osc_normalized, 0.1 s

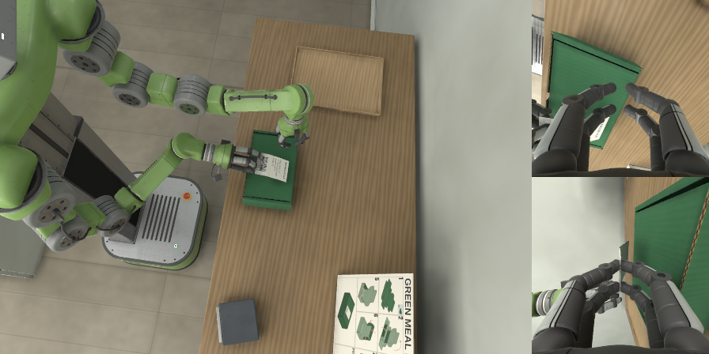R 523 87 942, 98 0 -19, -19 0 -98, 0, tips 19 -5 145, 18 5 145, -18 4 146, -18 -7 146. L 618 190 941, 2 0 -100, 93 36 2, 12, tips 19 14 147, 18 -14 147, -18 -13 147, -18 14 147. Base. Camera 595 -368 2089, -4 34 -94, 99 14 1

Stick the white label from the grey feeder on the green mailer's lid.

[0.009, 0.005, -0.013, -0.002, -0.002, 0.009, 1.00, 0.000, 0.000, 0.000, 0.000, 0.000, 0.000, 0.000, 0.000, 0.000, 0.000, 0.000, 0.000, 0.008, -0.070, -0.004, 0.000, 0.000, 0.000, 0.80, 0.000, 0.000, 0.000, 0.000, 0.000, 0.000, 0.000, 0.000, 0.000, 0.000, 0.000, 0.000, 0.000, 0.000, 0.000]
